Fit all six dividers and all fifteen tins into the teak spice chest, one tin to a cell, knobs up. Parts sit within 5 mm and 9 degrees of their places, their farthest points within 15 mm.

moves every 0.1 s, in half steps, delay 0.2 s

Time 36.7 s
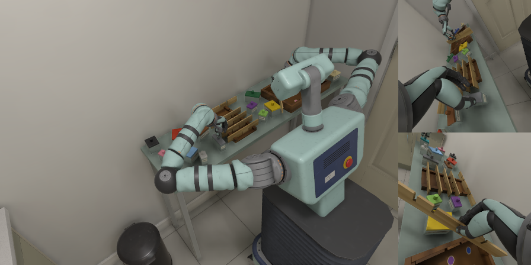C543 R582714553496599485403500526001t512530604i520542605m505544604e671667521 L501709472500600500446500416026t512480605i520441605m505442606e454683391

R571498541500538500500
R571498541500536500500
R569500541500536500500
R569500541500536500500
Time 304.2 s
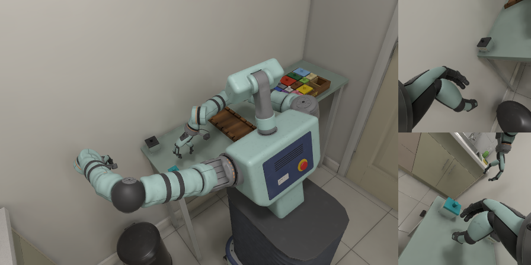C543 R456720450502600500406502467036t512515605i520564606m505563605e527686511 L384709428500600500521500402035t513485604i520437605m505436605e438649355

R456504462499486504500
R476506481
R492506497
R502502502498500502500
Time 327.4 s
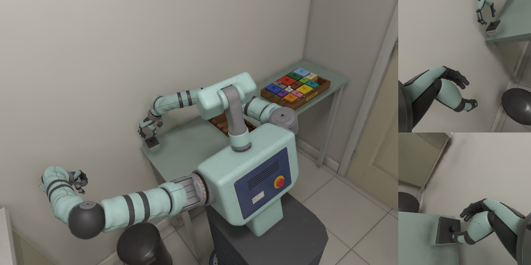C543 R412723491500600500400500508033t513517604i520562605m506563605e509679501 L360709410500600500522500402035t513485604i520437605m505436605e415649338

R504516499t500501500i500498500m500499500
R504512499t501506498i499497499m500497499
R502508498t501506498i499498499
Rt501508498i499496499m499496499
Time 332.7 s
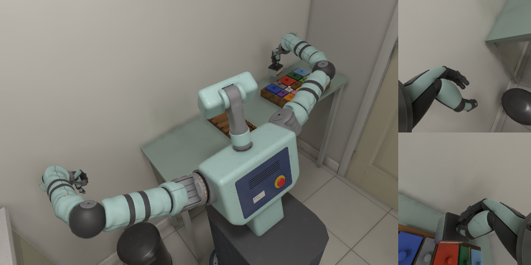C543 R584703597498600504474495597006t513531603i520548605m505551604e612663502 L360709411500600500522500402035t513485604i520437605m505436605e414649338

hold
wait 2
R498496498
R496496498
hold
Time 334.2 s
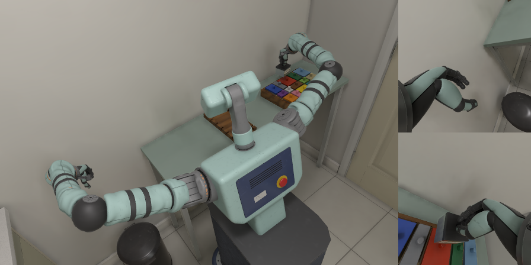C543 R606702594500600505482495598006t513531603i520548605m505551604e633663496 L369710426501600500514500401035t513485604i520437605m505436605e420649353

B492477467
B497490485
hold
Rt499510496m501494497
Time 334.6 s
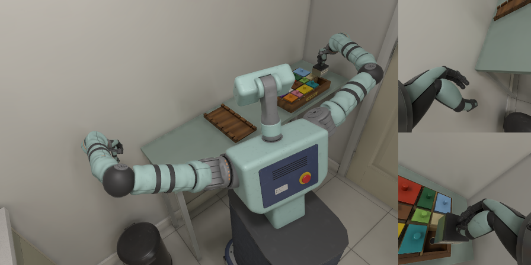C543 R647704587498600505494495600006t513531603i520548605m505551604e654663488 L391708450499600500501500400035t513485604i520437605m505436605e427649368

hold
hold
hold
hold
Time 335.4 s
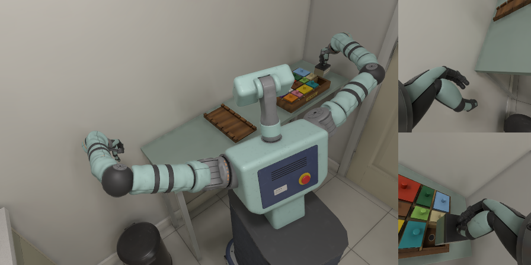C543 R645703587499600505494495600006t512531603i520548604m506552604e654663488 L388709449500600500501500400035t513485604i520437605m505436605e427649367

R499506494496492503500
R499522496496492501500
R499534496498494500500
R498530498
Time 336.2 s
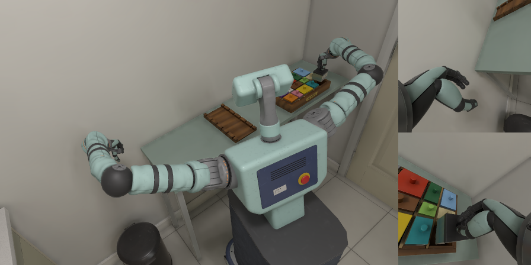C543 R644711586498600502489498599006t512531604i520548604m506552605e653665489 L388709449500600500501500400035t513485604i520437605m505436605e427649367

hold
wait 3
Rt503511496m499493497
hold
hold
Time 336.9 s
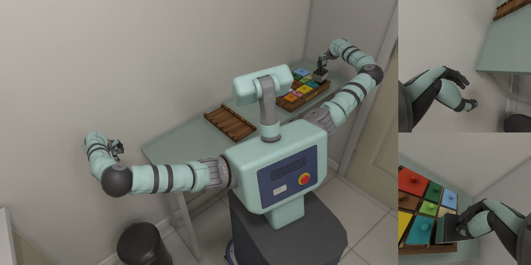C543 R644712586498600502489498599006t513531604i520548604m506552604e654665489 L388709449500600500501500400035t513485604i520437605m505436605e427649367

R500496498500506500500
R500500498498512500500
R500504498498514498500
R498508500498514498500
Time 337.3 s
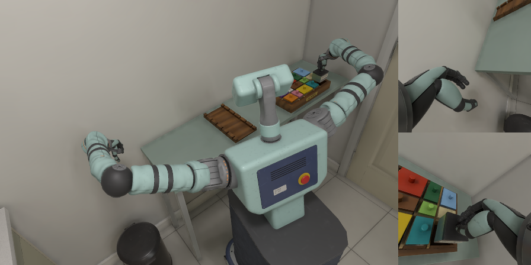C543 R644712586498600501493499600006t514531604i520549605m505551604e653665489 L388709449500600500501500400035t513485604i520437605m505436605e427649367

R498512498
R500514498
R502514498
R500512498
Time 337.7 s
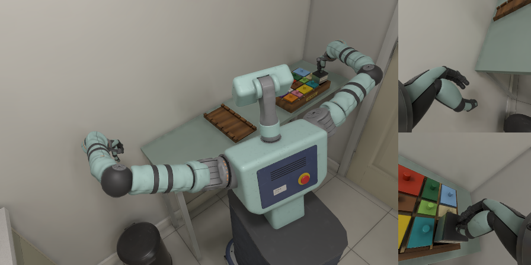C543 R644715586499600500499500600006t514531604i520549605m505551604e653665489 L388709449500600500501500400035t513485604i520437605m505436605e427649367

R498506498
hold
R500500498
Rt500512496m500492497
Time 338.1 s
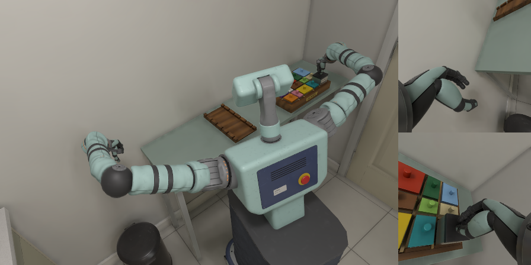C543 R643717586499600500499500600006t514531604i520548604m505551604e653666490 L388709449500600500501500400035t513485604i520437605m505436605e426649367

hold
hold
hold
hold
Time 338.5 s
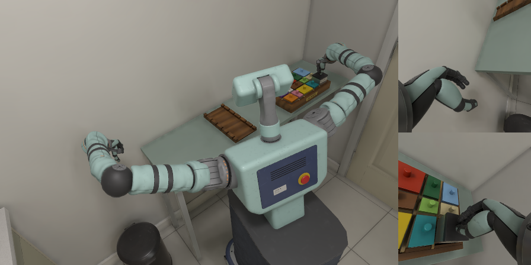C543 R644717586499600500499500600006t514531604i520548604m506551605e653666489 L388709449500600500502500400035t513485604i520437605m505436605e427649367

hold
R501500496500498498500
R501504496500496498500
R500508498500494498500
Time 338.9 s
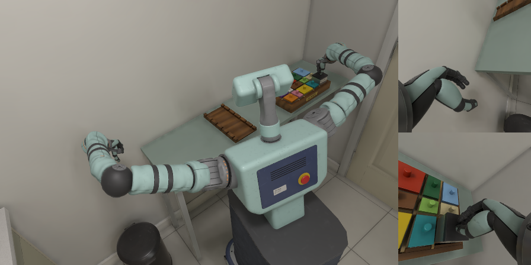C543 R644718586500600500499500600006t514531604i520548604m506551605e653666489 L388709449500600500501500400035t513485604i520437605m505436605e427649367

R500512498
R500516498500498500500
R500520498
R500520498
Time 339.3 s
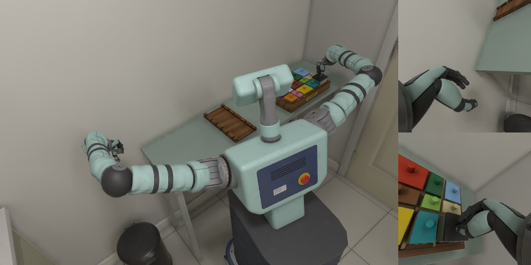C543 R644721586501600500495500600006t514531604i520548604m506551605e653667490 L388709449500600500501500400035t513485604i520437605m505436605e427649367

R498516498
R498508498
hold
Rt499512495i499496499
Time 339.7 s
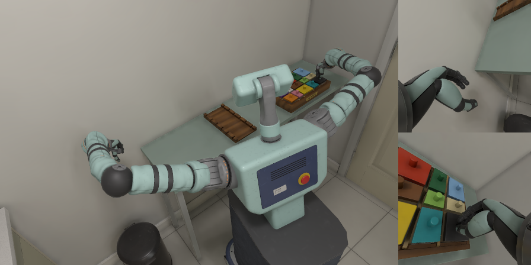C543 R643725586501600500495500600006t514531604i520548604m506551605e653668490 L388709449500600500501500400035t513485604i520437605m505436605e427649367

hold
hold
hold
hold
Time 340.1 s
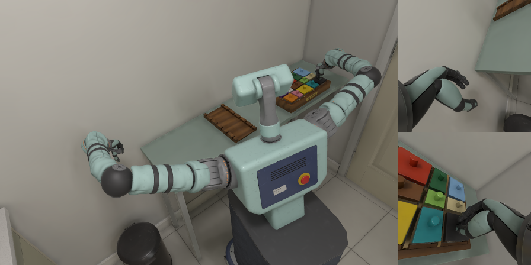C543 R643725586501600500495500600006t514531604i520548605m506551605e653668490 L388709449500600500501500400035t513485604i520437605m505436605e427649367

R502498498
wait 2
Rt499509497i499497499m500494498
Rt500503499i500499500m500498499
Rt500499500i500501500m500501500
Rt500499500i500501500m500501500
Rt500498500i500502500m500502500
Rt500498500i500503500m500502500
Rt500493500i500507500m500506500
Rt499488500i500514500m500511500
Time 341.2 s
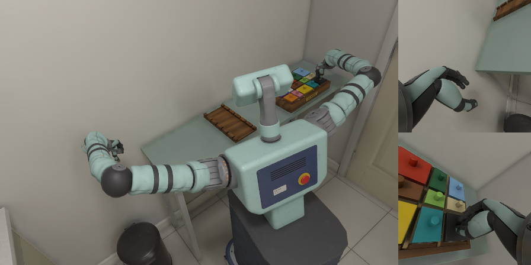C543 R644726586501600500495500600010t514529604i520550605m506554605e653668490 L388709449500600500501500400035t513485604i520437605m505436605e427649367

Rt499483500i500518500m500515500
Rt499485500m500512500
hold
hold
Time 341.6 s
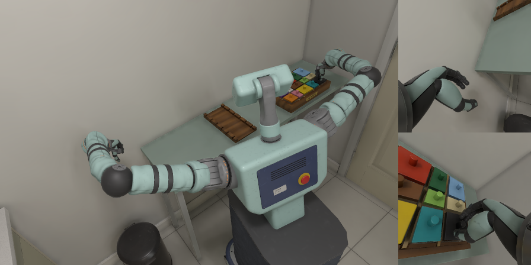C543 R644726586501600500495500600038t513516604i520566605m506566605e653668490 L388709449500600500501500400035t513485604i520437605m505436605e427649367

hold
hold
hold
R500494498
R500490498
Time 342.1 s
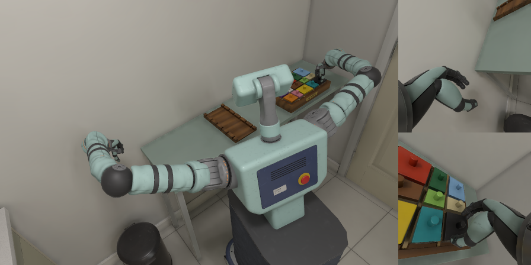C543 R644726586501600500495500600049t512509604i520570605m506571605e653668490 L388709449500600500501500400035t513485604i520437605m505436605e427649367

R500478498
R499466490500498500500
R501460464500488500500
R502460434500478500500
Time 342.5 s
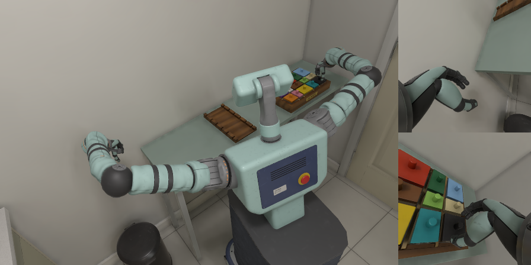C543 R644722585501600500495500600049t512509604i520570605m506571605e654667489 L388709449500600500501500400035t513485604i520437605m505436605e427649367

R503460416500472500500
R504462408500470502500
R503466410498470502500
R502470418498472502500e514478435
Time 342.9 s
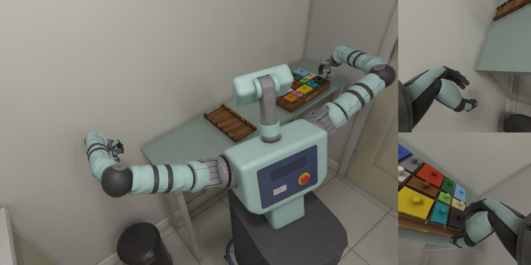C543 R644714569501600501476499597049t512509604i520570605m506571605e659657474 L388709449500600500501500400035t513485604i520437605m505436605e427649367

R502480436498478502500
R502490456498484502500
R501496478
hold
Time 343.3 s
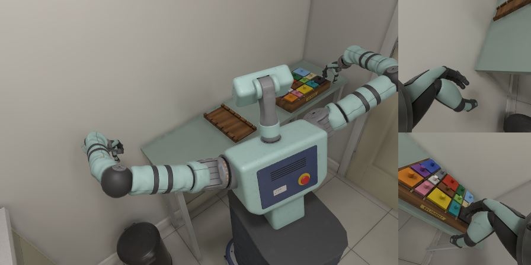C543 R645709555500600501460500592049t512509604i520570605m506571605e662653462 L388709449500600500501500400035t513485604i520437605m505436605e427649367

hold
Rt501500501i500501500
Rt513506501i501509500m500504501
R502496496t536525495i501525495m499516501
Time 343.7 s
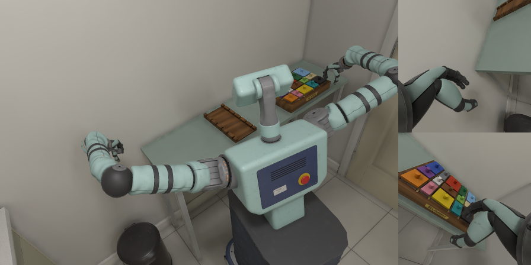C543 R645709554500600500459500591050t513508604i520570605m506571605e662653462 L388709449500600500501500400035t513485604i520437605m505436605e426649367

Rt545545481i502536487m499537496
Rt532559467i501534483m498550483
R500498498t502558461i501526482m498539481
Rt488539473
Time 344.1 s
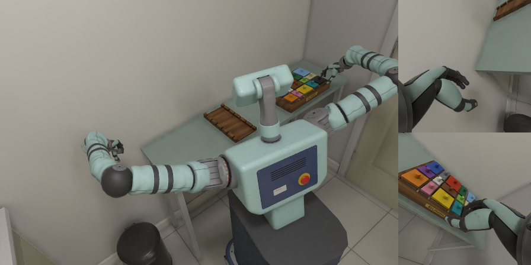C543 R645709554500600500459500591046t560547589i522605595m505607602e662653462 L388709449500600500501500400035t513485604i520437605m505436605e427649367

Rt492517487i500504496m500504497
Rt497503498i497491509m500493506
Rt497488508i492466521m499459518
Rt489476512i493440522m500423501
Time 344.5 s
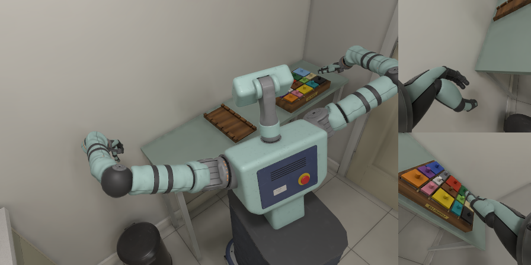C543 R645709554500600500459500591024t552584564i522616586m504624591e662653462 L388709449500600500501500400035t513485604i520437605m505436605e427649367

Rt478466507i496435511m501425472
Rt472465496i499456501m502452459
Rt479474495i500480497
Rt488486495i500492498
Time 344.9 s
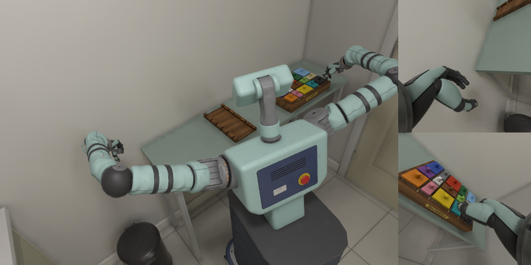C543 R645709554500600500459500591000t532553573i514549607m504540576e662653462 L388709449500600500501500400035t513485604i520437605m505436605e427649367

Rt494493498m501499495
R498496502t496498497
R492496515500502500500i500498499m500500498
R482496534500506500500m500500499
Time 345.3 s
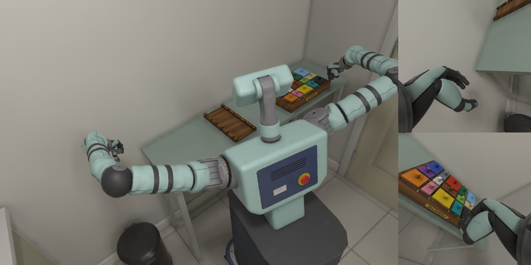C543 R645709554500600500459500591000t519538569i514542605m505536564e662653462 L388709449500600500501500400035t513485604i520437605m505436605e427649367

R471498557500510500500t499500499
R460502574500514500500
R455506581502516500500
R455506583502518500500
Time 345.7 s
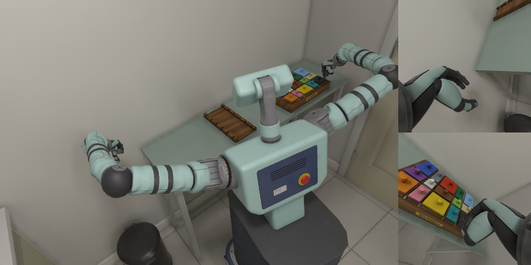C543 R638710566500600499466501594000t518538568i515540604m505536563e659657474 L388709449500600500502500400035t513485604i520437605m505436605e426649367

R453506585502518500500
R453506585502518498500
R453506585502516498500
R453506587502516498500e429534584
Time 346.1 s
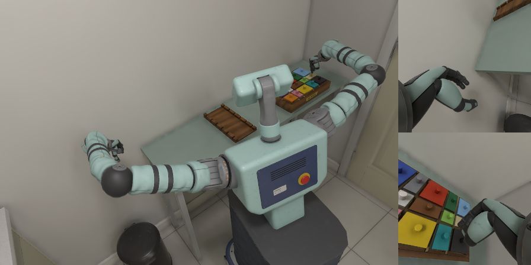C543 R628712585500600499479501598000t518538568i515540604m505536563e652666492 L388709449500600500502500400035t513485604i520437605m505436605e427649367

R455510583502516498500e417528580
R456512579504516499500
R461520572504514499500
R466526560502512500500
